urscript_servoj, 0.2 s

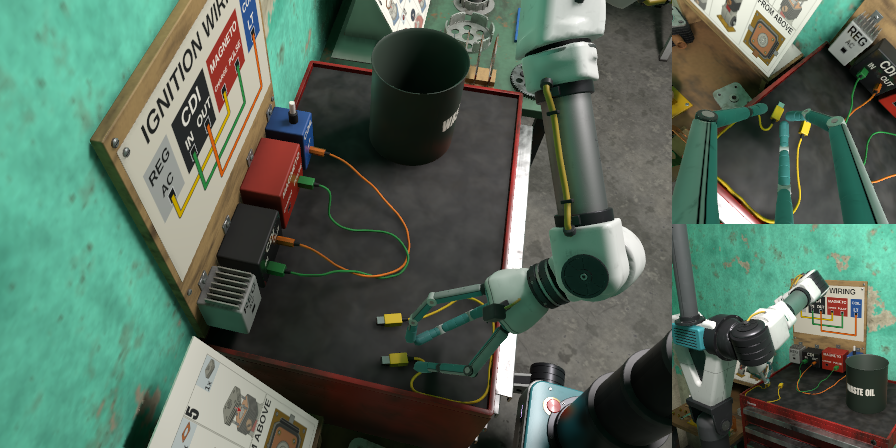R joints 107 -3 -121 120 -138 70 31, 448 142 55, 65 26 -72, 36 -93 -1, 23, tips 0 -35 200, 8 5 200, -8 5 200. Torso joints 487. Camera 457 484 857, 17 -53 -83, -96 -29 -1
servoj([1.8624, -0.0460, -2.1087, 2.0951, -2.4078, 1.2136, 0.5325])
rq_move(222)
set_thumb([0.000, -0.035, 0.200])
set_index([0.008, 0.005, 0.200])
set_middle([-0.008, 0.005, 0.200])
set_torso([0.487])

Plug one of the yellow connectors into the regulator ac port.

servoj([1.8463, -0.0435, -2.1257, 2.0769, -2.4278, 1.2000, 0.5297])
set_thumb([0.000, -0.036, 0.200])
set_middle([-0.007, 0.005, 0.199])
